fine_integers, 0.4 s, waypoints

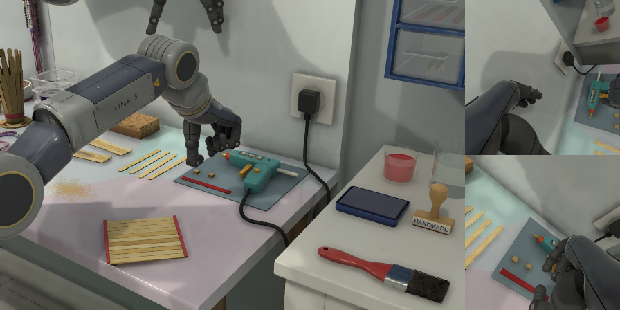R 395 52 769, 0 0 -100, 71 71 0, 11, tips 17 29 106, 18 65 108, 6 44 74, -10 40 66, -22 39 59. L 383 192 969, 0 0 -100, -100 0 0, 96, tips 15 12 123, 21 -106 124, 4 -106 125, -13 -107 122, -28 -104 102. Camera 239 -812 1199, 20 88 -43, 97 -22 1
39524,5246,76894,-12023,-29023,-14,1055,1735,2874,10605,1771,6504,10771,630,4354,7426,-989,4049,6588,-2160,3918,5925,38273,19193,96901,22202,-22185,-4,9600,1505,1199,12309,2111,-10566,12423,401,-10620,12530,-1254,-10690,12154,-2815,-10437,10222

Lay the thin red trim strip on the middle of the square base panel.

39798,4913,71778,-12037,-29007,-14,1055,1734,2854,10613,1761,6515,10775,628,4356,7439,-998,4104,6616,-2141,3924,5923,38265,19189,96906,22210,-22196,3,9600,1505,1199,12309,2111,-10567,12423,401,-10620,12530,-1254,-10690,12154,-2815,-10437,10222
